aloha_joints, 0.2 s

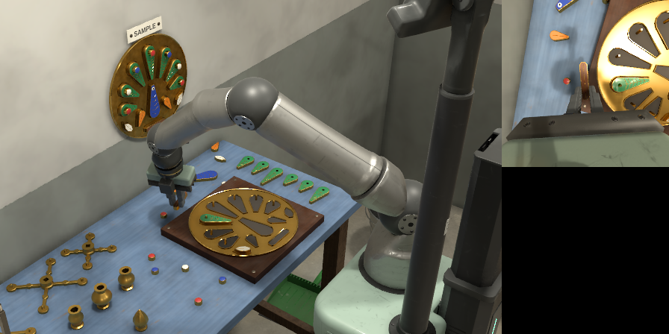R joints -35 50 -35 91 18 43 68, 621 61 74, 9 -23 -97, -93 -36 -1, 14. Torso joints 486. Camera -382 1093 1124, 50 -67 -55, -80 -60 0
[-0.610, 0.870, -0.610, 1.596, 0.310, 0.749, 1.181, 0.13, 0.486]

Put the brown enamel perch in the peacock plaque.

[-0.684, 0.776, -0.655, 1.822, 0.313, 0.663, 1.242, 0.00, 0.486]
